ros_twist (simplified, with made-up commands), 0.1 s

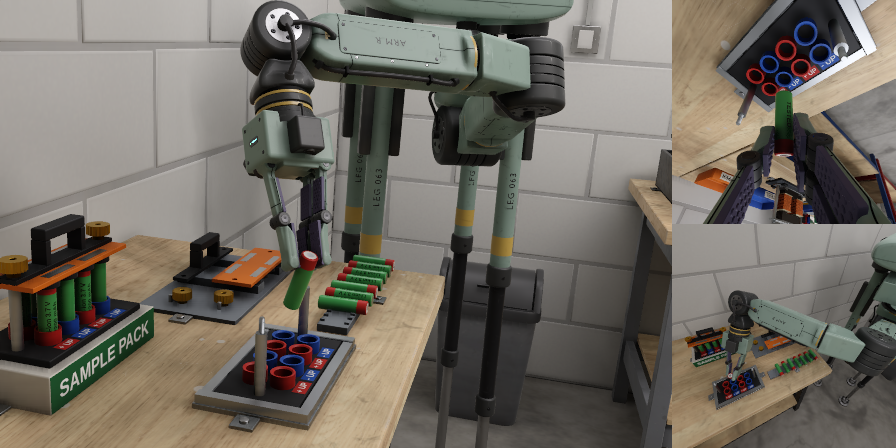R 789 -354 941, 49 12 -86, -42 90 -12, 17. Base. Camera 1518 -432 1165, -96 15 -25, 14 99 6

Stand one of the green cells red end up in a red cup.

twist: {linear: {x: 0.078, y: -0.059, z: -0.115}, angular: {x: 0.58, y: -0.68, z: -0.43}}
gripper: {position: 0.010}
cmd_vel: {linear: {x: 0.000, y: 0.000}, angular: {z: 0.00}}
